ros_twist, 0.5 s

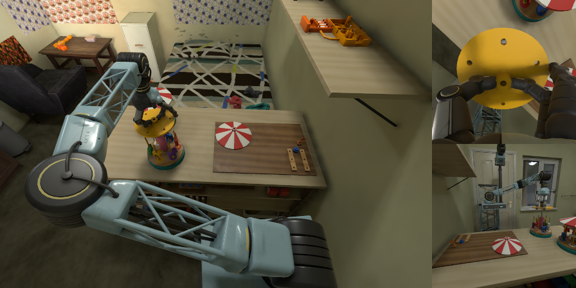R 648 434 279, 1 0 -100, 64 -77 1, 23, tips 0 -25 157, 30 97 175, 0 21 160, -30 97 175. Camera 15 198 897, 61 -5 -79, -8 -100 0

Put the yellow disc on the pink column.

twist: {linear: {x: 0.004, y: -0.001, z: -0.022}, angular: {x: 0.00, y: -0.02, z: -0.02}}
gripper: {position: 0.008}
thumb: {thumb_x: 0.000, thumb_y: 0.000, thumb_z: 0.000}
index: {index_x: 0.000, index_y: 0.000, index_z: 0.000}
middle: {middle_x: 0.000, middle_y: 0.000, middle_z: 0.000}
ring: {ring_x: 0.000, ring_y: 0.000, ring_z: 0.000}
